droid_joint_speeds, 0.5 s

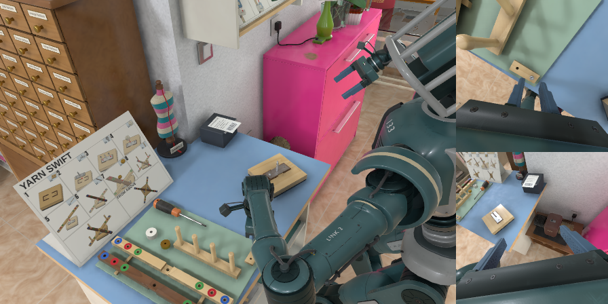R joints 1 57 26 133 -93 81 -7, 399 -290 237, 59 49 -64, 64 -77 0, 110. L joints 77 83 -90 129 -99 81 75, 324 333 63, 0 -1 -100, 48 -88 0, 30. Torso joints 360. Base. Camera -50 834 909, 52 -57 -64, -77 -64 -6

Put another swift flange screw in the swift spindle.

[0.00, 0.00, 0.00, 0.00, 0.00, 0.00, 0.00, 0.00, -0.11, -0.05, -0.07, -0.04, -0.14, -0.12, 0.03, 0.73, 0.000, 0.000, 0.000, 0.000]
